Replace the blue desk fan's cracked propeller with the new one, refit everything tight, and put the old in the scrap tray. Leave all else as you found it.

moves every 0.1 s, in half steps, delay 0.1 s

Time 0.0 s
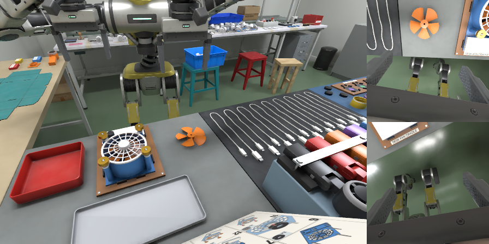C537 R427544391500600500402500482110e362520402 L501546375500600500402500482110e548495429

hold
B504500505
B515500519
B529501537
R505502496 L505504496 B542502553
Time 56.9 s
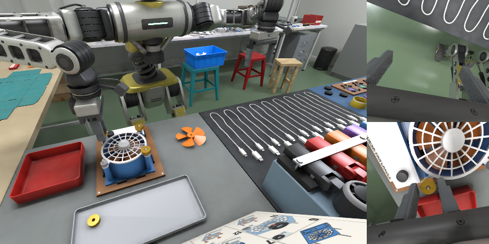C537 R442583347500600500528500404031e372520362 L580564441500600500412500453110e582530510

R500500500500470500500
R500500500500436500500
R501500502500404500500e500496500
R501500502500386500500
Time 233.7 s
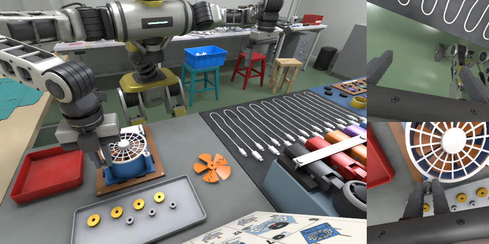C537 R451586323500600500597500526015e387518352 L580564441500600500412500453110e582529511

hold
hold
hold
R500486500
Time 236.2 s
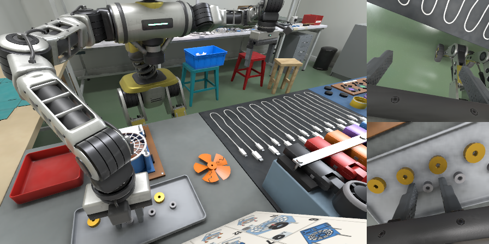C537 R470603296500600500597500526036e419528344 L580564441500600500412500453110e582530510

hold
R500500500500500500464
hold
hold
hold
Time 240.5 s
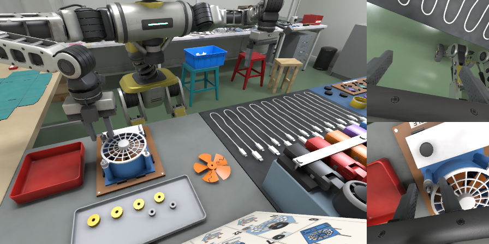C537 R442585347500600500597500526035e372520362 L580564441500600500412500453110e582530510

R536462458e538476472
R559480432e567472454
R576494415
R581502408
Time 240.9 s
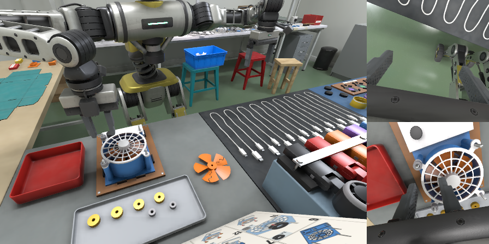C537 R449577339500600500597500526035e379515357 L580564441500600500412500453110e582530510

R584508405
R584516405
R581526408
R575542413
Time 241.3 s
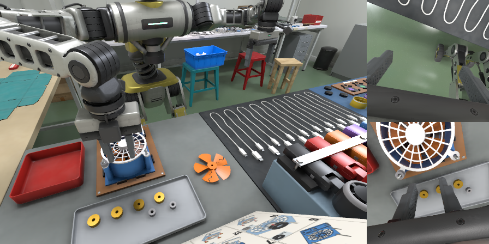C537 R466579319500600501597500526035e401515347 L580564441500600500412500453110e582530510

R568564421
R551574442
R527570468
R509550487
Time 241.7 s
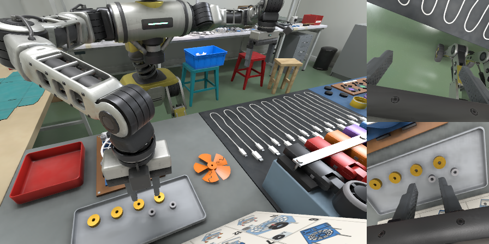C537 R481590303500600501597500526035e423523344 L580564441500600500412500453110e582530510

R500526496
hold
hold
hold
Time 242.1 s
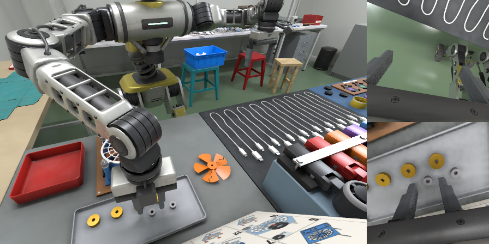C537 R482597301500600500597500526035e426526344 L580564441500600500412500453110e582530510

R499510498
R499522498
R500530500
R500530500
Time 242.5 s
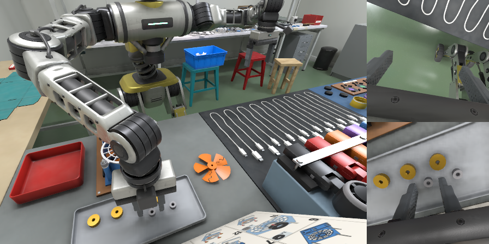C537 R482600301500600500597500526035e426528344 L580564441500600500412500453110e582530510

R502518499
hold
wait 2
R500500500500500500464
hold
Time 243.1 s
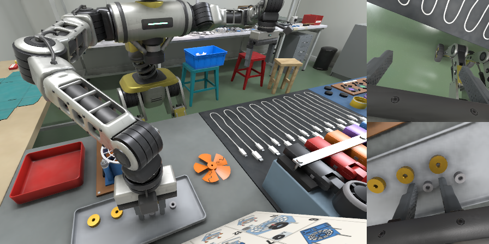C537 R482603301500600500597500526035e427530344 L580564441500600500412500453110e582530510

hold
hold
R498488501
R499462503e494476496
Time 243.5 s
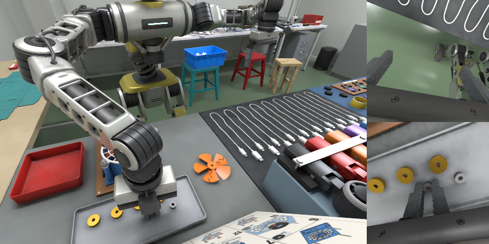C537 R482603301500600500597500526014e427530344 L580564441500600500412500453110e582530510

R497434512e480458496
R492414530e462450498
R483416554e445446501
R476432579
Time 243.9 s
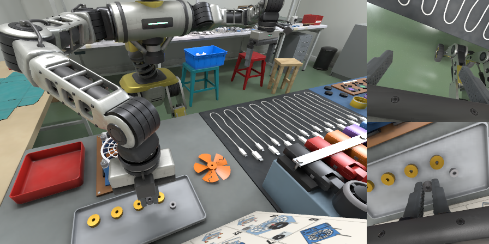C537 R481591304500600499597500526014e422522344 L580564441500600500412500453110e582529511

R471452596
R471466605
R468480609
R469488611
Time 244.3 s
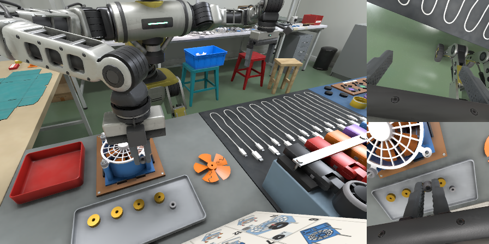C537 R476579323500600499597500526014e408514346 L580564441500600500412500453110e582530511

R469494611
R470500608e468492512
R474506593
R480512568
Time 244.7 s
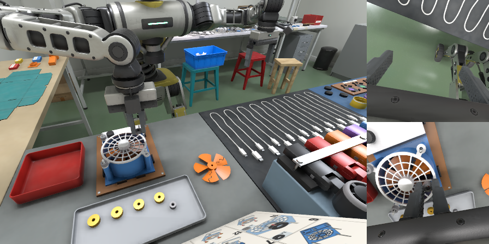C537 R469577346500600499597500526014e397512349 L580564441500600500412500453110e582530511

R488512541
R495508518
hold
hold
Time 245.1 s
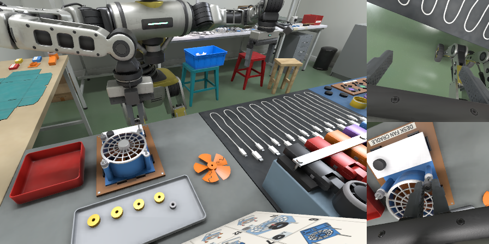C537 R466579356500600500597500526014e395513349 L580564441500600500412500453110e582530510

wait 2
R502502499
R502506499
R502514499
R502520499
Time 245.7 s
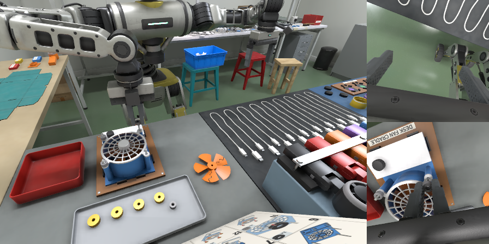C537 R466580356500600500597500526014e396513349 L580564441500600500412500453110e582530510

R500522500
R500520500
R500518500
R500514500
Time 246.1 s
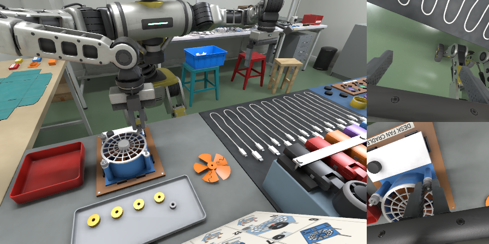C537 R467584356500600500597500526014e396515349 L580564441500600500412500453110e582530510

R500508500
hold
hold
R500502500500500500522
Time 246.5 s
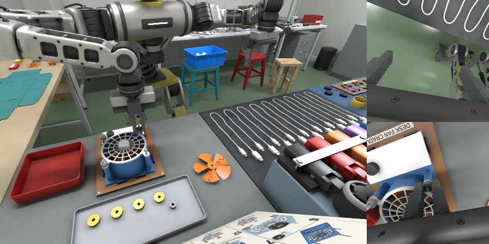C537 R467586356500600500597500526014e396516348 L580564441500600500412500453110e582530510

hold
hold
hold
R501486502
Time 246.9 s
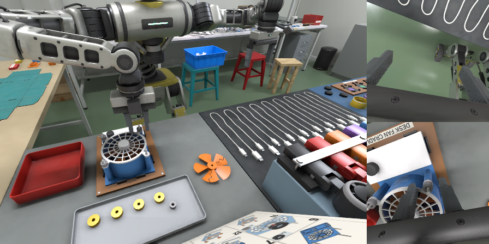C537 R467586356500600500597500526036e396516348 L580564441500600500412500453110e582530510

R500462500
R510452482
R524462456
R540480427e540484491
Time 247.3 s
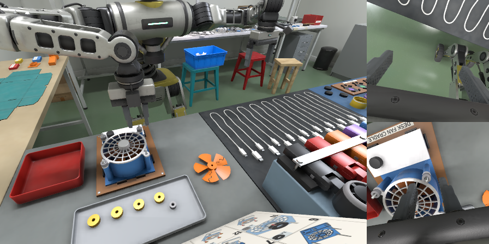C537 R468579354500600500597500526036e396513349 L580564441500600500412500453110e582530510

R552492406
R556500396
R557508393
R557518393
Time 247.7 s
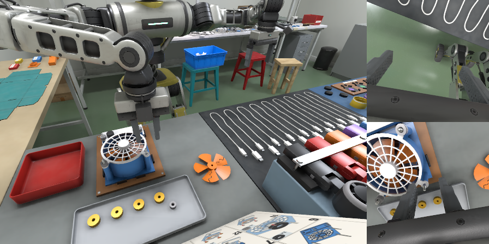C537 R479578333500600500597500526036e407512346 L580564441500600500412500453110e582530510

R557528398
R553544404
R545564416
R534574439
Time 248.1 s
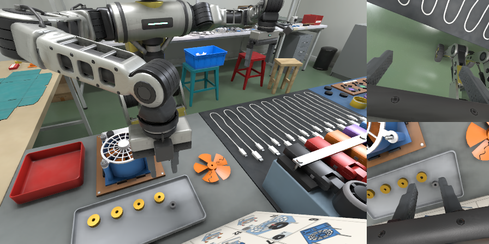C537 R491587310500600501597500526036e429520344 L580564441500600500412500453110e582530510

R517568466
R507548486
R500524496
hold
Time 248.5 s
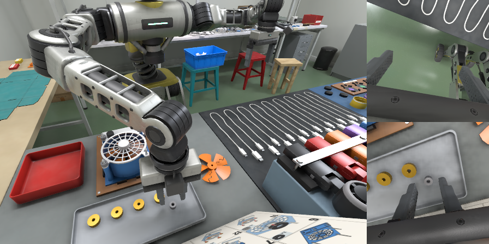C537 R494597306500600500597500526036e435526345 L580564441500600500412500453110e582530510

R500500500500500500500
hold
R500500500
R499506498
R501516497
R501526497
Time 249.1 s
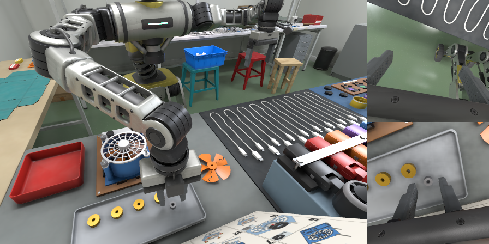C537 R494597305500600500597500526036e435527345 L580564441500600500412500453110e582530510

R500530500
R500524500
R500512500
hold
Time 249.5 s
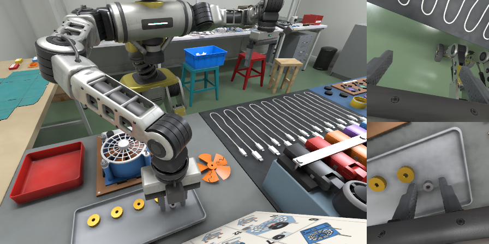C537 R494603305500600500597500526036e437530346 L580564441500600500412500453110e582530510

hold
R500500500500500500464
hold
hold
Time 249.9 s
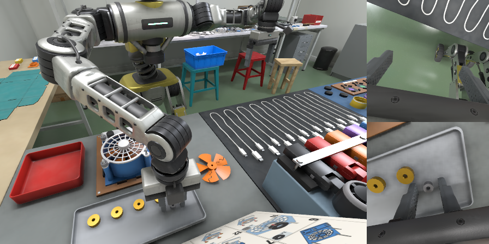C537 R494603305500600500597500526018e437530346 L580564441500600500412500453110e582530510

hold
R500496500
R500474500
R499446503
R491418515
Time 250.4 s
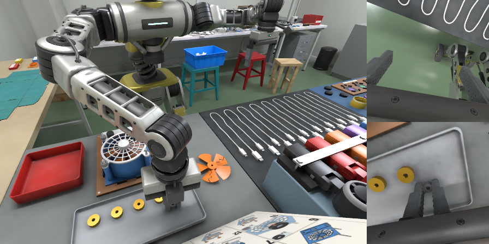C537 R494601305500600500597500526014e436529345 L580564441500600500412500453110e582530510

R478404530
R462414552e428438495
R450436573
R439462589
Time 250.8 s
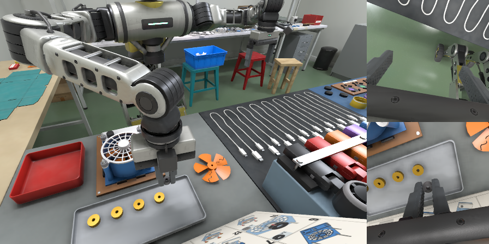C537 R489583311500600499597500526014e425518344 L580564441500600500412500453110e582530510

R439484589
R451502572
R468514550
R483512525
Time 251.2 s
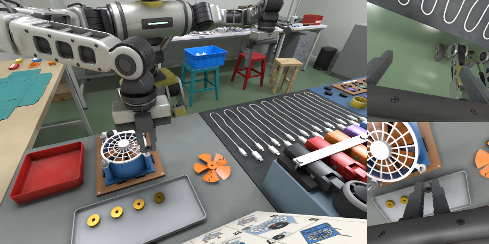C537 R478578329500600499597500526014e408513346 L580564441500600500412500453110e582530511

hold
hold
hold
hold
R499504498
